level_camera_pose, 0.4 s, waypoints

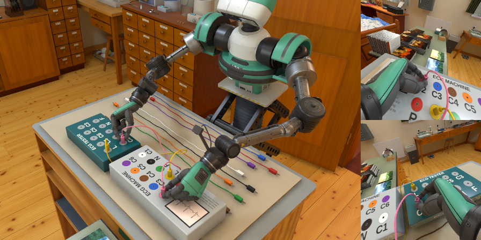R -201 707 956, 9 69 -72, -99 1 -12, 3, tips 17 33 124, 16 58 126, 7 45 62, -10 43 56, -22 42 51. L -28 705 683, -72 67 17, 23 0 97, 2, tips 20 -37 124, 16 -62 126, 7 -45 63, -10 -43 56, -22 -41 51. Camera 1613, 1 55 83, 100 -2 0
R450677489509569428401501488003t500500500i500500500m500500500r500500500l500500500 L493676421428567517523500597002t500500500i500500500m500500500r500500500l500500500

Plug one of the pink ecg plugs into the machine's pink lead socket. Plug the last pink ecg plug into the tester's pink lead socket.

R450666494509573432401500486013t500492500i499510500m500499504r500499504l500499503 L498667420433572516525501597012t498511500i499492499m500500502r500501502l500500502
